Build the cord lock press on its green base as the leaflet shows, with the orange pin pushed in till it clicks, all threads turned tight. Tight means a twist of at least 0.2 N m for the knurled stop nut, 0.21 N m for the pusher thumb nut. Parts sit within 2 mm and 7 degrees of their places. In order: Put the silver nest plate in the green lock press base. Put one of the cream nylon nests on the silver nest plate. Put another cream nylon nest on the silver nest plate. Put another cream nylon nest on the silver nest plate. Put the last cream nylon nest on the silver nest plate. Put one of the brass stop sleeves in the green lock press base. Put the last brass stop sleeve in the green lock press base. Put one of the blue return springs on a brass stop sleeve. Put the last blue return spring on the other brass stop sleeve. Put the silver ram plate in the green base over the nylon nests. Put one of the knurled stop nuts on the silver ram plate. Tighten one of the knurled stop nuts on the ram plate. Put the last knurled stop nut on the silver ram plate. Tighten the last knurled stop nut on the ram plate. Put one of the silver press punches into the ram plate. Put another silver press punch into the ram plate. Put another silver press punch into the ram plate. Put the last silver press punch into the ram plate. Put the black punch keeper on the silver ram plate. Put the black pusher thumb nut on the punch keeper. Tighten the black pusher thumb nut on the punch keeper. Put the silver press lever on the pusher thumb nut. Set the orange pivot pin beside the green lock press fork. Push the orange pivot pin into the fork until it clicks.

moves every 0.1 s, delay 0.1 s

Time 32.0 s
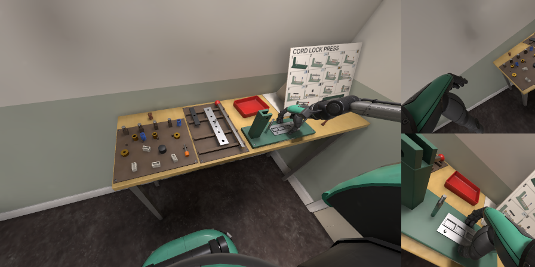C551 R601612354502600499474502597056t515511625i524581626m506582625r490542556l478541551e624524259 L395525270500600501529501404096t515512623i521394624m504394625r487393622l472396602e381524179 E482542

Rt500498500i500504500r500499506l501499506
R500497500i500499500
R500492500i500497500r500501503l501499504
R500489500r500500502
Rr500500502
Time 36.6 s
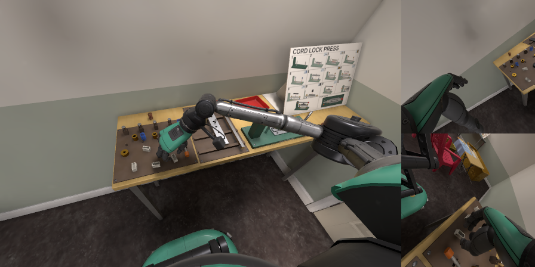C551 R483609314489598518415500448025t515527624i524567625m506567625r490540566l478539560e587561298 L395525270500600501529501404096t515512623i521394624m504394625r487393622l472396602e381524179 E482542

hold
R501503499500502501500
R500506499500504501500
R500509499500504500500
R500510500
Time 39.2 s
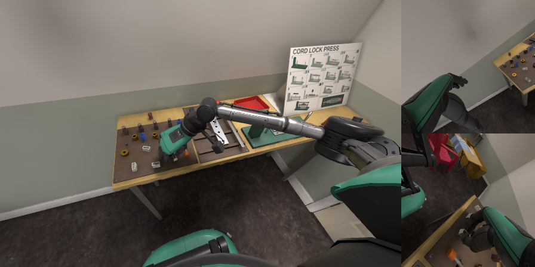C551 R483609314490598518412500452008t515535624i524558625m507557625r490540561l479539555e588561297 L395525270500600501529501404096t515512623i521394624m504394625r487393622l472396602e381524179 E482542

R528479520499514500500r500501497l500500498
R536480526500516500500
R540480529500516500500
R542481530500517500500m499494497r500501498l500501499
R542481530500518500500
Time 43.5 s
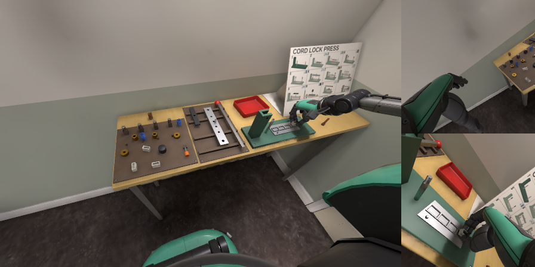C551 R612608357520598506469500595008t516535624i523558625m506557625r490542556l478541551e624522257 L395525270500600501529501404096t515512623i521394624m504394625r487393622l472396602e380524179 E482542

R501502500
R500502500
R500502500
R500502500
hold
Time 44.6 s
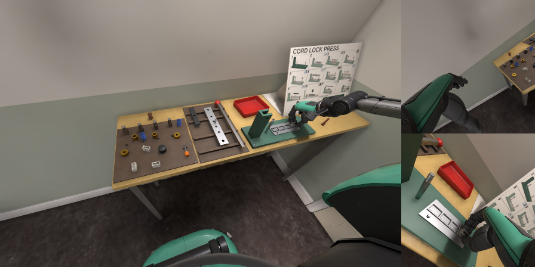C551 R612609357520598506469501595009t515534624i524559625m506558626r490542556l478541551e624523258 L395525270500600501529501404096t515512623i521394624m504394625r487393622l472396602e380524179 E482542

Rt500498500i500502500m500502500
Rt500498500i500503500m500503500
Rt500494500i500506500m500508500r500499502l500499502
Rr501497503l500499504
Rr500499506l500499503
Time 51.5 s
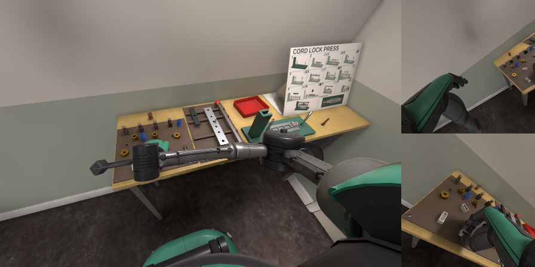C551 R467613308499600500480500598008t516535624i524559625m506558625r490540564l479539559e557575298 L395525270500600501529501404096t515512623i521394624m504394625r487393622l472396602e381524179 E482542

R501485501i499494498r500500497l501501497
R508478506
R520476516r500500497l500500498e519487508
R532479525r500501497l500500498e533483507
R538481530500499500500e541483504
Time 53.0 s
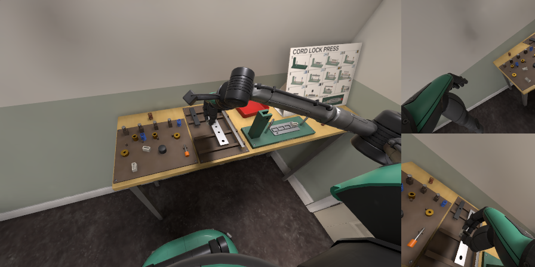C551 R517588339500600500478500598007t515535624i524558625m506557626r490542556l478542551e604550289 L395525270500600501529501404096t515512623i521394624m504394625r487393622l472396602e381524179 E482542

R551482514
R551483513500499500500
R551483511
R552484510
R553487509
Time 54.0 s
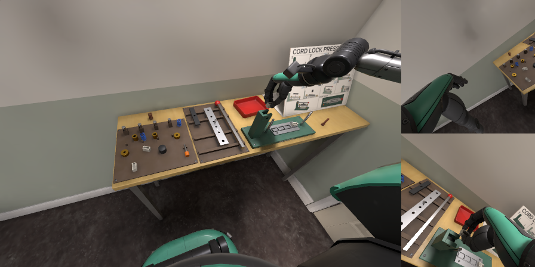C551 R571577350500600500475500597007t515535624i524558625m506557626r490542556l478542551e625520256 L395525270500600501529501404096t515512623i521394624m504394625r487393622l472396602e381524179 E482542

R547528507
R546529507
R545530507500499500500
R543530507
R533530506
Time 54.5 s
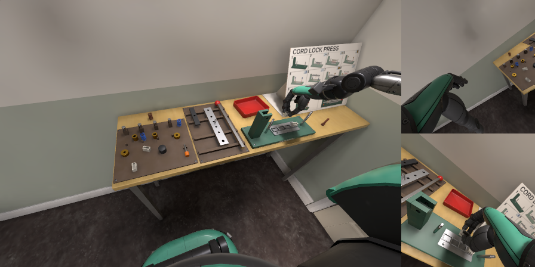C551 R595592353500600499474500597007t515535624i524558625m506557626r490542556l478542551e625518253 L395525270500600501529501404096t515512623i521394624m504394625r487393622l472396602e381524179 E482542

R518529503
R507523501
R502515500
R500508500
hold
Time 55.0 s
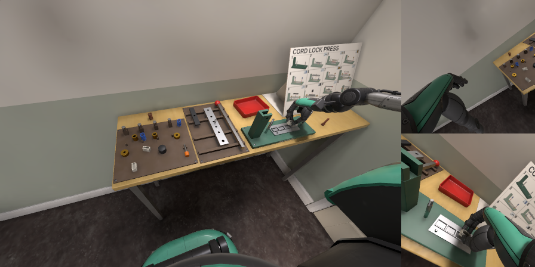C551 R605605354500600500474500597007t515535624i524558625m506557626r490542556l478542551e625522256 L395525270500600501529501404096t515512623i521394624m504394625r487393622l472396602e381524179 E482542

hold
R500500500
hold
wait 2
R500501500500498500500
R499503500500496500500
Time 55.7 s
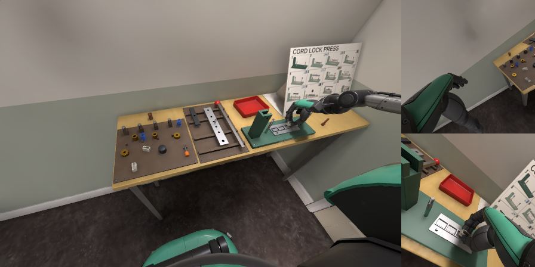C551 R605606354500600500474500597007t515535624i524558625m506557626r490542556l478542551e625522256 L395525270500600501529501404096t515512623i521394624m504394625r487393622l472396602e381524179 E482542

R499505500500495500500
R499505500500496500500
R500504500
R500502500500499500500
R500502500
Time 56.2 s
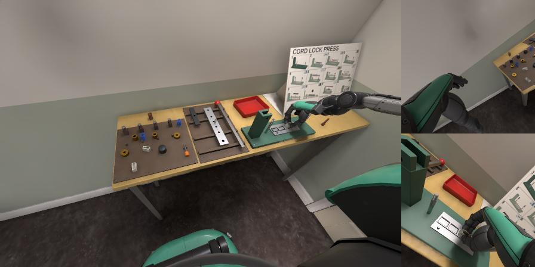C551 R604608354500600500468500595007t515535624i524558625m506557626r490542556l478542551e624523257 L395525270500600501529501404096t515512623i521394624m504394625r487393622l472396602e381524179 E482542

R500502500
R500502500
R500502500
R500502500
hold
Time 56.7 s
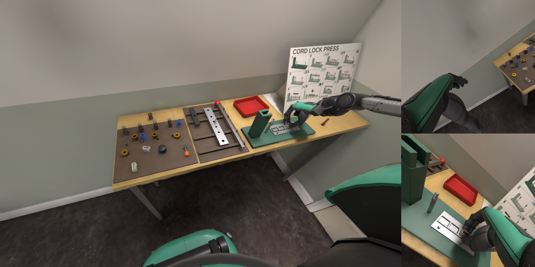C551 R604609354500600500467500595007t515535624i524558625m506557626r490542556l478542551e624524258 L395525270500600501529501404096t515512623i521394624m504394625r487393622l472396602e381524179 E482542

hold
hold
Rt500506498i499497499m500496498
R500500500t500501500i500499500m500499500
Rt500499500i500501500m500501500
Rt500499500i500502500m500502500
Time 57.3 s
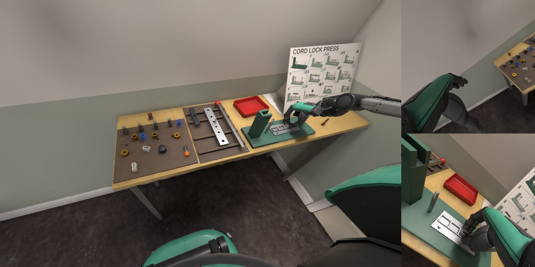C551 R604610354500600500467500595009t515535624i523559625m506557626r490542556l478542551e624524258 L395525270500600501529501404096t515512623i521394624m504394625r487393622l472396602e381524179 E482542

Rt500498500i500503500m500503500
Rt500498500i500503500m500503500
Rt500494500i500506500m500508500r500498502l500499501
Rr500498506l500499503
hold
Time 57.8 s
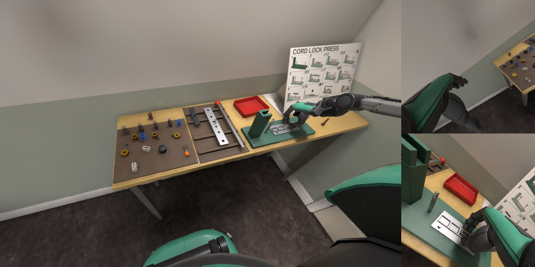C551 R604610354500600500467500595017t515531625i524563625m506563626r490542556l478541551e624524258 L395525270500600501529501404096t515512623i521394624m504394625r487393622l472396602e381524179 E482542

Rl501499505
R500495500m500500499r500500502
R500484500r500500502l500500503
R494473498r500500502l500500502
R481467495500502500500r500500502l501499502
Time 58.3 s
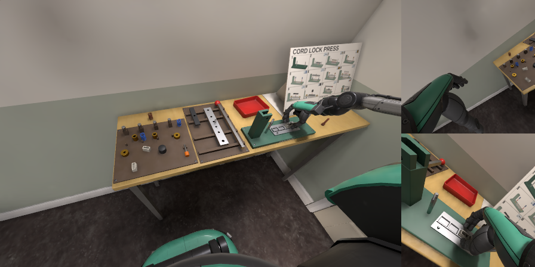C551 R604607354500600500467500595025t515527624i524567625m506567625r490540563l478540557e624523257 L395525270500600501529501404096t515512623i521394624m504394625r487393622l472396602e380524179 E482542

R468465493500503500500r500500502l501500501
R461466491499503500500l501500501e501494491
R458467490499503500500r500500501e500496495
R456467491500503500500e500497498
R455469490500503500500e500499501
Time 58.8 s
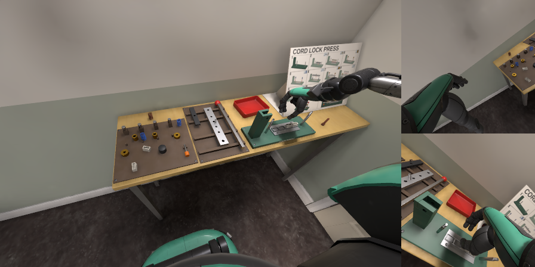C551 R588589351500600500472500596025t515527624i524567625m506567625r490540566l479539559e625518252 L395525270500600501529501404096t515512623i521394624m504394625r487393622l472396602e381524179 E482542

R454472490500504500500e499505508
R451480489499505500500
R448489489500505501500
R446499489500504501500
R446505489500504500500
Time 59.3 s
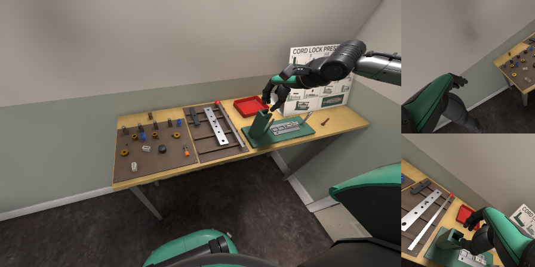C551 R564577346500600500479500598025t515527624i524567625m506567625r490540566l479539560e624521258 L395525270500600501529501404096t515512623i521394624m504394625r487393622l472396602e381524179 E482542

R446508488499504500500
R446511488500504500500
R447513489500504500500
R447514488500504500500e467537541
R447514488500504500500
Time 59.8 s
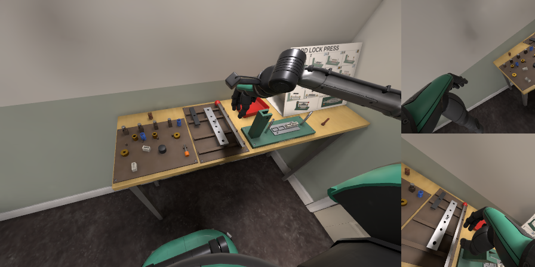C551 R535582341500600500487500599025t515527624i524567625m506567625r490540566l479539560e616539278 L395525270500600501529501404096t515512623i521394624m504394625r487393622l472396602e380524179 E482542

R447513489500504500500
R447514489500504500500
R447513488500504500500
R447513488500504500500e447522524
R447513488501504500500e446518520
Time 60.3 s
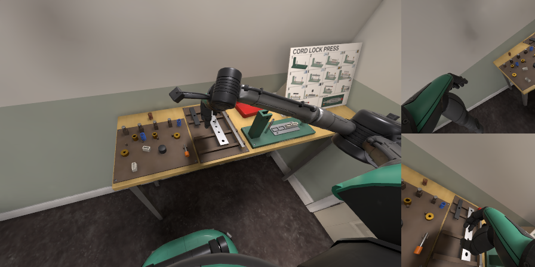C551 R508589335500600500494500600025t515527624i524567625m506567625r490540566l479539560e593556296 L395525270500600501529501404096t515512623i521394624m504394625r487393622l472396602e381524179 E482542

R447514488501504500500e445516515
R447514488500504500500e444514511
R447513489500504500500e444511506
R448513488500504501500e445509502
R448513488501504501500e447507498
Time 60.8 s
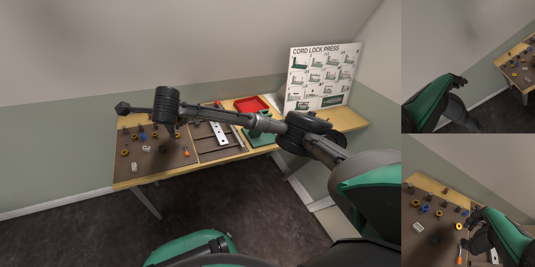C551 R480596330500600500502500600025t515527624i524567625m506567625r490540566l479539560e564564304 L395525270500600501529501404096t515512623i521394624m504394625r487393622l472396602e381524179 E482542

R450514489501504500500e449505495
R457515491501503500500e457504493
R471518493500502501500e472505492
R485518496500502501500
R495514499
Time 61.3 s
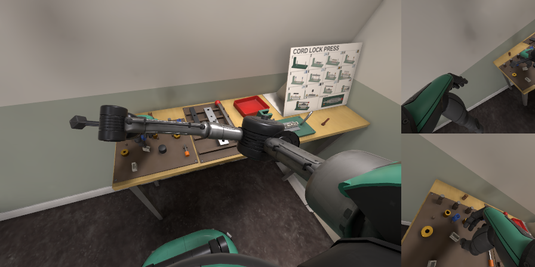C551 R457604325500600500508500600025t515527624i524567625m506567625r490540566l479539560e540567302 L395525270500600501529501404096t515512623i521394624m504394625r487393622l472396602e381524179 E482542

R499508500
R500504500
hold
hold
hold
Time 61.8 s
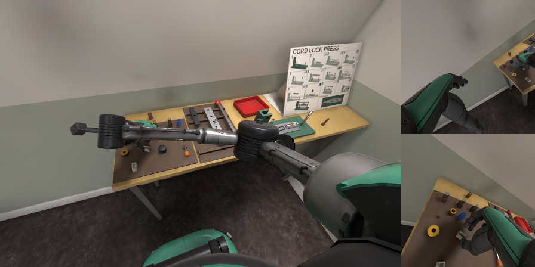C551 R455608324500600500509500600025t515527624i524567625m506567625r490540566l479539560e538569300 L395525270500600501529501404096t515512623i521394624m504394625r487393622l472396602e381524179 E482542

hold
R501501500500502500500
R502503500500504500500
R502506500500507501500
R501508500500508501500
R501509500500505500500
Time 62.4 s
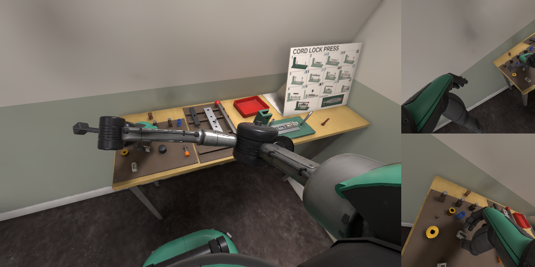C551 R456610324499600500516500599025t515527624i524567625m506567625r490540566l479539560e538569300 L395525270500600501529501404096t515512623i521394624m504394625r487393622l472396602e381524179 E482542

R500508500
R500506500
R500503500
R501501500
hold
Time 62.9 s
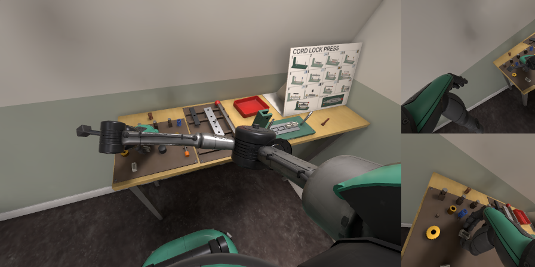C551 R456613325499600500519500598025t515527624i524567625m506567625r490540566l479539560e537571298 L395525270500600501529501404096t515512623i521394624m504394625r487393622l472396602e381524179 E482542

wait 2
Rt500505500i500496500m500496500
hold
Rt500505500i500495500m500496500
Rt500505500i500495500m500496500
Rt500505500i500495500m500496500
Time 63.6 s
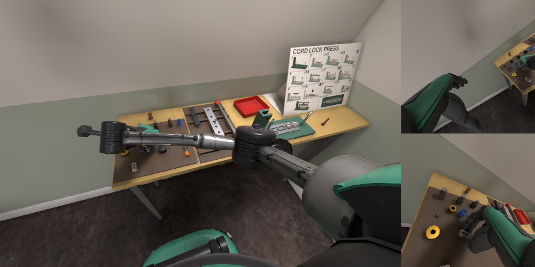C551 R456613325499600500519500598016t515532625i524562625m506563625r490540566l479539560e537571298 L395525270500600501529501404096t515512623i521394624m504394625r487393622l472396602e381524179 E482542

Rt500505500i500495500m500496500
Rt500500499i500499500m500495500
Rt500504498i500498499m500499499
Rt501510497i499497498m500498498r500500498l500500498
Rt501514496i499495498m500497498r500500497
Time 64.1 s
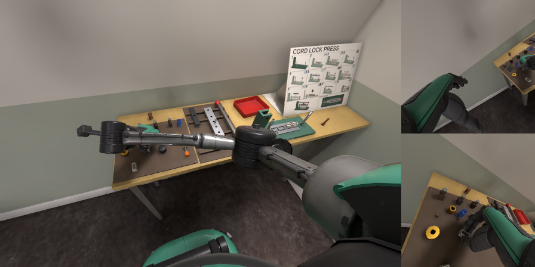C551 R456613325499600500519500598009t515534624i524558626m506559625r490540566l479539560e537571299 L395525270500600501529501404096t515512623i521394624m504394625r487393622l472396602e381524179 E482542

R500495500t501512496r500500497l501500497
R500485500t501510497i499494498r500500497
R509478502m500495498r500500497l501500498
R525477506500498500500r500500497l500500498e524492511
R539479510500496500500e540492513
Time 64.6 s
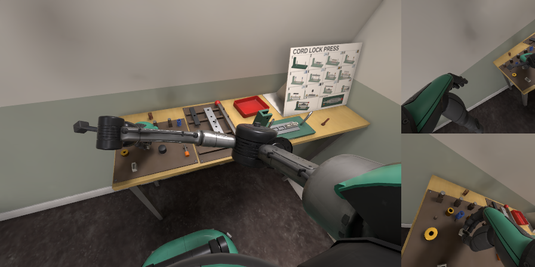C551 R457608325499600501519500598008t515537624i524559625m506560625r490540561l479539556e538570300 L395525270500600501529501404096t515512623i521394624m504394625r487393622l472396602e381524179 E482542

R547481513500495500500r500501497l500500498
R550483513499495500500
R551484513499495499500r500501498l500501498
R551484513500495499500e553488499
R551483514500496500500e554485496
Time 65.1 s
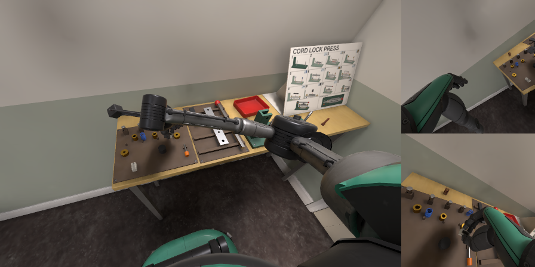C551 R480598330499600500511500599008t515537624i524559625m507560625r490541558l479540553e563566303 L395525270500600501529501404096t515512623i521394624m504394625r487393622l472396602e381524179 E482542

R551483514499496500500r500501499l500501499e553483491
R551484513499495499500e552482487
R550484513500495499500e551479483
R550485513500495500500r499501499l500501499
R551483513500495500500
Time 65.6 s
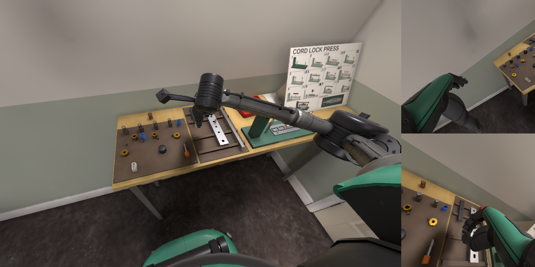C551 R507590337500600500502500600008t515537624i524559625m507560625r490542557l478541552e590557297 L395525270500600501529501404096t515512623i521394624m504394625r487393622l472396602e381524179 E482542

R551483513500495500500
R551484513499496500500
R551484513499496500500
R551484511500495500500
R551483510500495500500
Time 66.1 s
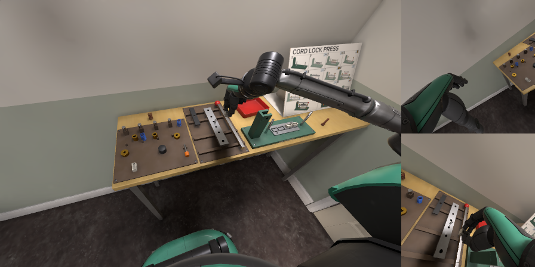C551 R534582344499600499494500600008t515537624i524559625m507560625r489543556l478542551e613543281 L395525270500600501529501404096t515512623i521394624m504394625r487393622l472396602e381524179 E482542

R552485509500495500500
R553489508500495500500
R554494508500495500500e513468462
R554501508500495500500
R552510508500495500500
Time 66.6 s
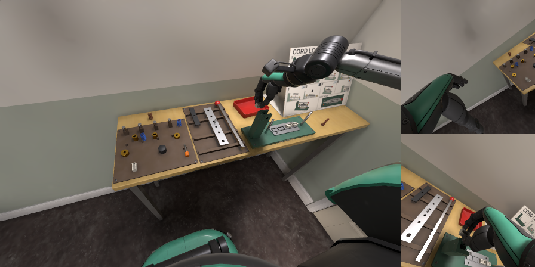C551 R561576348500600499484501599008t515537624i524559625m507560625r489543556l478542551e623524261 L395525270500600501529501404096t515512623i521394624m504394625r487393622l472396602e381524179 E482542

R549520507500496500500
R546527506500497500500
R545530506500497500500
R541533506500496500500
R536536505501496500500
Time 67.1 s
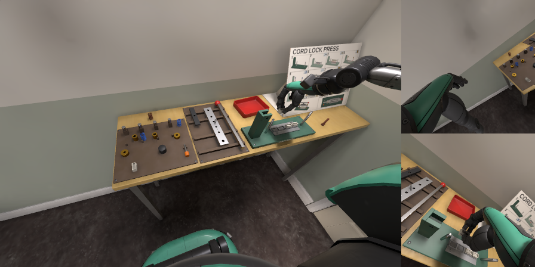C551 R586587351499600499477501597008t515537624i524559625m507560625r489543556l478542551e625517252 L395525270500600501529501404096t515512623i521394624m504394625r487393622l472396602e381524179 E482542

R524536504
R511532502500499499500
R502525500
R500516500
R499508500
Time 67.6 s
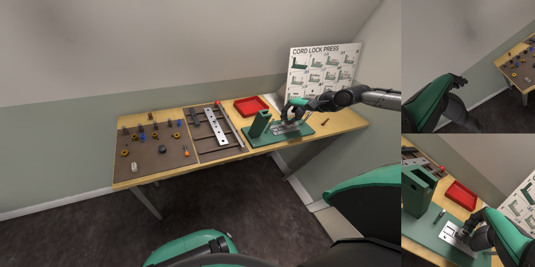C551 R597604352500600499473501596008t515537624i524559625m507560625r489543556l478542551e624520255 L395525270500600501529501404096t515512623i521394624m504394625r487393622l472396602e380524179 E482542

hold
hold
hold
R500500500t502510497m499494497
hold
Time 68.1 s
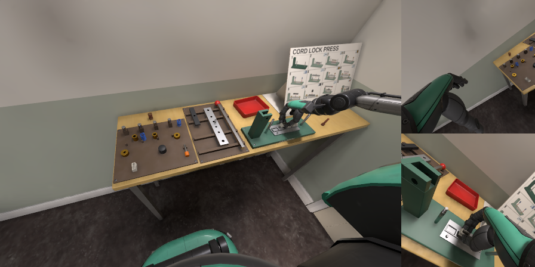C551 R597606352500600499473501596008t515537624i524559625m507559625r489543556l478542551e624521256 L395525270500600501529501404096t515512623i521394624m504394625r487393622l472396602e381524179 E482542

hold
R501501499501500500500
R501503499
R500504498501501500500
R500504499
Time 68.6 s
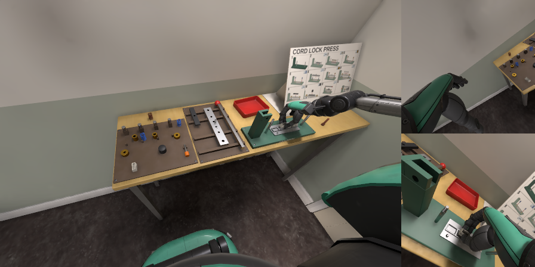C551 R597607352500600500473500596007t516536624i524559625m506559624r489543556l478542551e624521256 L395525270500600501529501404096t515512623i521394624m504394625r487393622l472396602e381524179 E482542

R500503499
R500503500t500510497m500496499
R500503500
hold
R500502500
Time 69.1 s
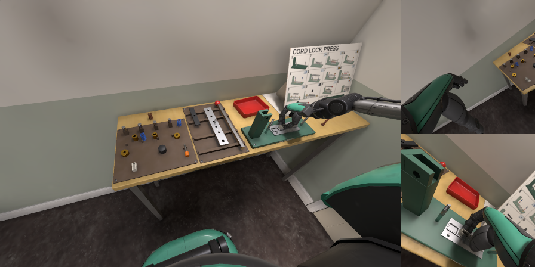C551 R597609352500600501474499597008t515536624i524559625m506559625r489543556l478542551e624521256 L395525270500600501529501404096t515512623i521394624m504394625r487393622l472396602e381524179 E482542

R500502500
R500502500
hold
hold
hold
Rt501506498i499497499m500497498
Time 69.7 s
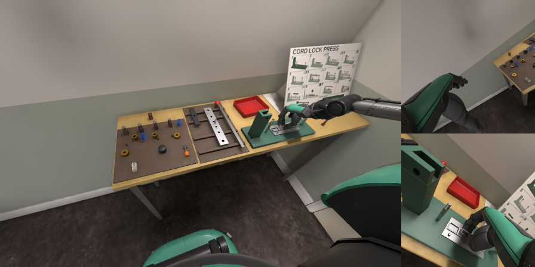C551 R597609352500600501474499597008t515536624i524559625m506559625r489543556l478542551e624521257 L395525270500600501529501404096t515512623i521394624m504394625r487393622l472396602e381524179 E482542

Rt500501500i500499500m500499500
Rt500499500i500501500m500501500
Rt500499500i500502500m500502500
Rt500498500i500502500m500503500
Rt500498500i500503500m500503500
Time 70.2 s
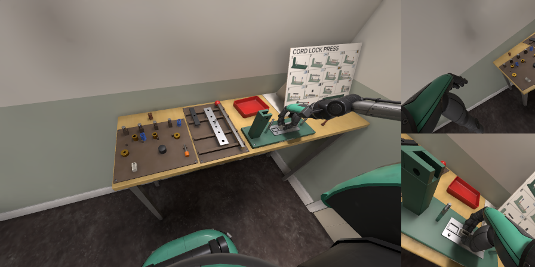C551 R597609352500600501474499597011t515534624i524560625m506561625r489543556l478542551e624521257 L395525270500600501529501404096t515512623i521394624m504394625r487393622l472396602e381524179 E482542

Rt500493500i500506500m500506500r500499502l501499502
Rm500504500r500499504l500499502
Rr501497505l501498505
Rr500499506l500499503
R500496500l501499505
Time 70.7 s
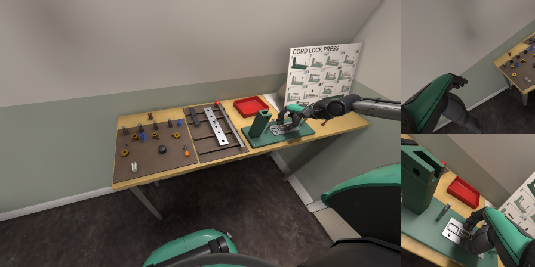C551 R597609352500600501474499597024t515528624i524567625m506566625r490540561l478540555e624521257 L395525270500600501529501404096t515512623i521394624m504394625r487393622l472396602e381524179 E482542

R500485499r500501503l501499504
R495473498500498500500r500500502
R484464494500495500500r500500502
R472460490500491500500
R465458488500490500500
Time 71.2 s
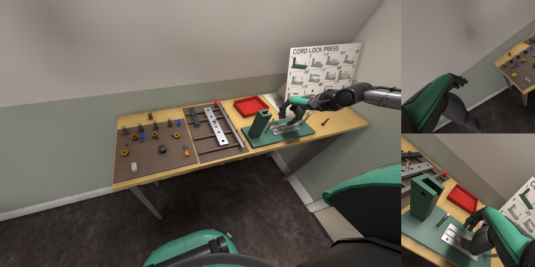C551 R593598351500600501469499595024t515527624i524567625m506566625r490540565l479539559e625518254 L395525270500600501529501404096t515512623i521394624m504394625r487393622l472396602e380524179 E482542

R462459487499489500500e501497491
R461461487499488500500
R459467486499487500500
R453480484499485501500
R448493483499483501500
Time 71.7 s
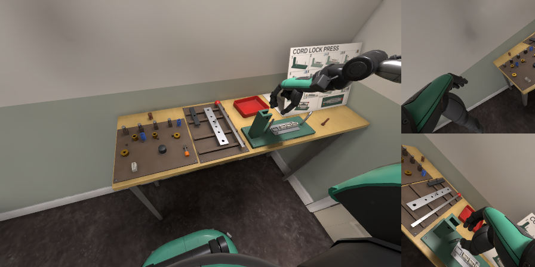C551 R572578344500600501450500587024t515527624i524567625m506566625r490540566l479539559e625516250 L395525270500600501529501404096t515512623i521394624m504394625r487393622l472396602e380524179 E482542

R448500484500482500500
R450504484500482500500
R448508483500484501500
R447511482500486501500
R446512482500485500500
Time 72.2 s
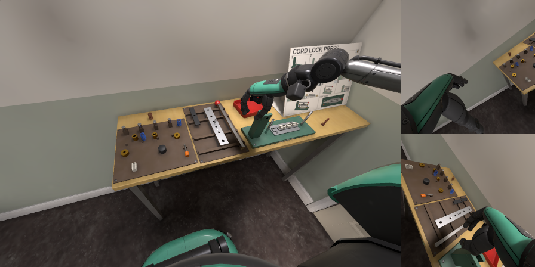C551 R545580336500600501426499567024t515527624i524567625m506566625r490540566l479539559e624522259 L395525270500600501529501404096t515512623i521394624m504394625r487393622l472396602e380524179 E482542

R446513482500484500500
R445513482500483500500
R445513482500483500500
R446512482500484500500e471533536
R446512482500484501500e467530534
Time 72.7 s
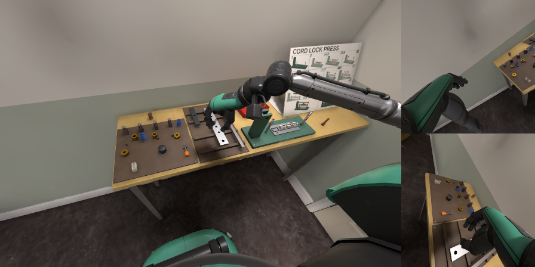C551 R517587327500600500410500543024t515527624i524567625m506566625r490540566l479539559e616540277 L395525270500600501529501404096t515512623i521394624m504394625r487393622l472396602e381524179 E482542

R446512482500483501500e463529532
R446513482500483500500e459528530
R446512482500484500500
R446512482500484500500
R446512482500483501500
